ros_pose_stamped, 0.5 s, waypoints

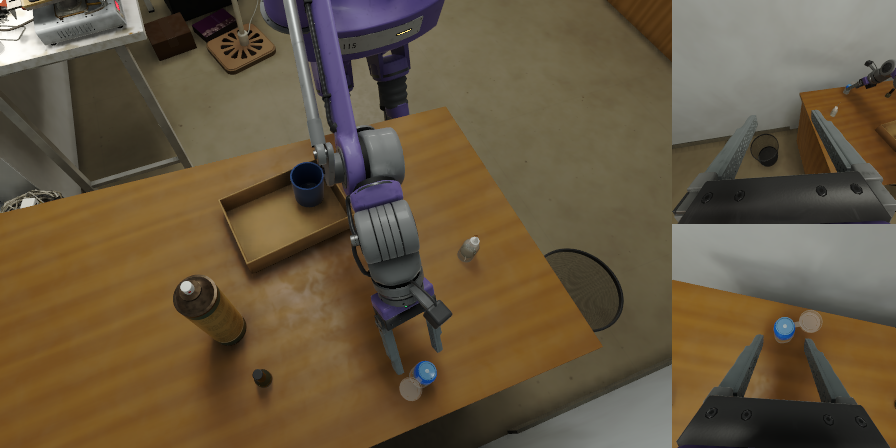R 755 -250 66, 54 7 -84, 12 -99 0, 60. L 349 257 401, 87 -14 -47, -12 -99 6, 80. Camera 820 -400 733, -43 15 -89, 35 94 -1
right_pose: {position: {x: 0.7551, y: -0.2495, z: 0.0656}, orientation: {x: -0.957, y: -0.060, z: -0.284, w: 0.018}}
right_gripper: {position: 0.0600}
left_pose: {position: {x: 0.3491, y: 0.2570, z: 0.4008}, orientation: {x: 0.856, y: -0.038, z: 0.512, w: 0.057}}
left_gripper: {position: 0.0800}

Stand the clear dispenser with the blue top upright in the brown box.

right_pose: {position: {x: 0.7812, y: -0.2453, z: 0.0249}, orientation: {x: -0.957, y: -0.060, z: -0.285, w: 0.018}}
left_pose: {position: {x: 0.3487, y: 0.2571, z: 0.4009}, orientation: {x: 0.856, y: -0.038, z: 0.513, w: 0.057}}
